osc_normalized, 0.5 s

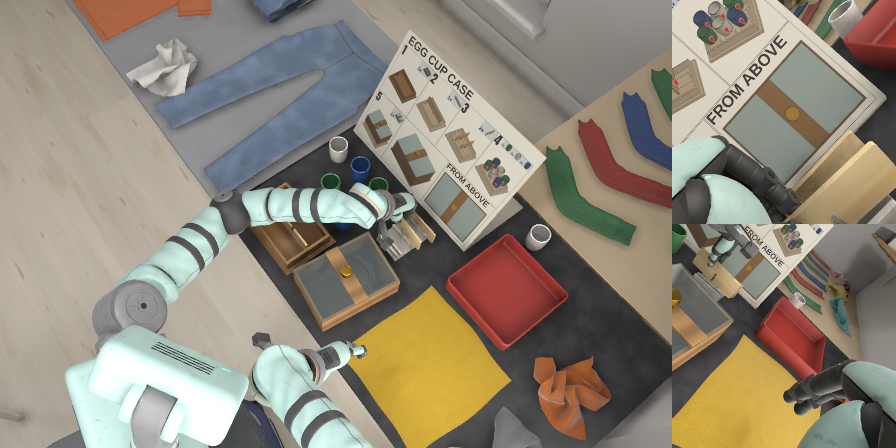R 405 9 198, 0 0 -100, 100 0 0, 81, tips 13 -10 103, 18 89 104, 3 90 105. L 702 249 72, 7 1 -100, -98 -16 -7, 0, tips 12 -33 104, 18 -44 105, 3 -45 105. Base. Camera 312 -190 1228, 20 39 -90, 89 -46 0

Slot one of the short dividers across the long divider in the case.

[-0.001, -0.002, 0.001, 0.000, 0.000, 0.000, -1.00, 0.000, 0.000, 0.000, 0.000, 0.000, 0.000, 0.000, 0.000, 0.000, -0.051, 0.027, 0.272, -0.001, 0.001, -0.098, 1.00, 0.000, 0.000, 0.000, 0.000, 0.000, 0.000, 0.000, 0.000, 0.000, 0.000, 0.000, 0.000]
